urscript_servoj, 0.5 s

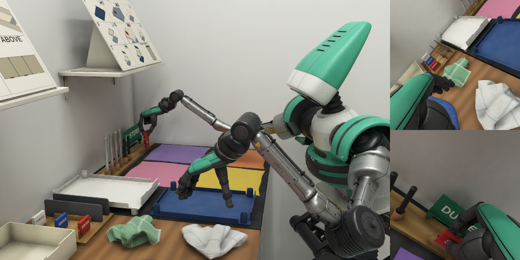R joints 71 38 3 64 23 -74 0, 698 -556 109, 19 -8 -98, 91 -35 21, 4, tips 15 36 124, 23 55 125, 7 55 125, -10 42 57, -22 42 51. L joints 66 50 -12 102 77 -100 -11, 554 288 159, -1 -1 -100, -76 64 0, 96, tips 15 12 123, 21 -106 124, 4 -106 125, -13 -107 122, -28 -104 102. Torso joints 129. Base. Camera 699 1159 556, -13 -96 -25, -99 13 0
servoj([1.2338, 0.6707, 0.0445, 1.1251, 0.3994, -1.2926, -0.0066]) # right
rq_move(244) # right
set_thumb([0.015, 0.036, 0.124]) # right
set_index([0.023, 0.055, 0.125]) # right
set_middle([0.007, 0.055, 0.125]) # right
set_ring([-0.010, 0.042, 0.057]) # right
set_little([-0.022, 0.042, 0.051]) # right
servoj([1.1564, 0.8711, -0.2117, 1.7739, 1.3389, -1.7373, -0.1909]) # left
rq_move(0) # left
set_thumb([0.015, 0.012, 0.123]) # left
set_index([0.021, -0.106, 0.124]) # left
set_middle([0.004, -0.106, 0.125]) # left
set_ring([-0.013, -0.107, 0.122]) # left
set_little([-0.028, -0.104, 0.102]) # left
set_torso([0.129])
set_base([0.000, 0.000, 0.0000])

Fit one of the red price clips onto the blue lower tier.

servoj([1.0551, 0.6749, 0.1043, 1.5107, 0.4052, -1.5063, 0.1355]) # right
rq_move(255) # right
set_thumb([0.017, 0.052, 0.119]) # right
set_index([0.022, 0.048, 0.122]) # right
set_middle([0.006, 0.046, 0.121]) # right
set_ring([-0.010, 0.044, 0.056]) # right
set_base([0.000, 0.000, 0.0001])
